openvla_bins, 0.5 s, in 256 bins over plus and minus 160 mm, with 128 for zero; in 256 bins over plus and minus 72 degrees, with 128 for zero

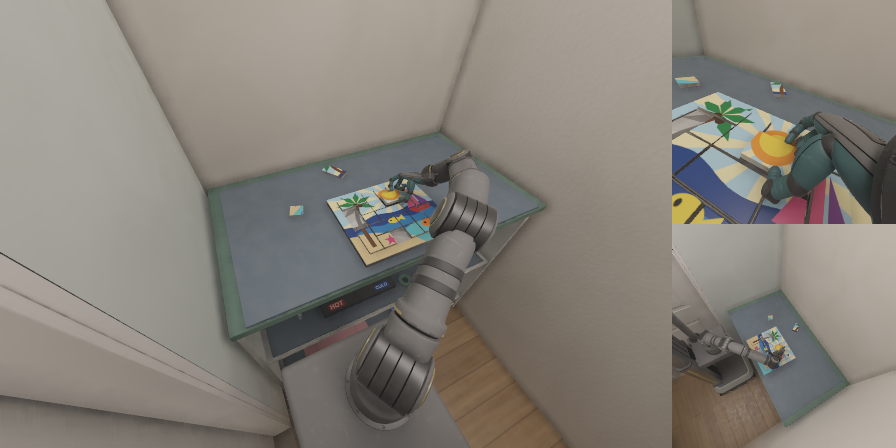R 192 -92 809, -48 74 47, -44 -67 60, 24, tips 14 14 91, 14 63 92, 6 37 53. Base. Camera 584, 0 -67 -74

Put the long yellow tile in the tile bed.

128 133 134 127 129 127 27 128 128 128 128 128 128 128 128 128 128 128 128
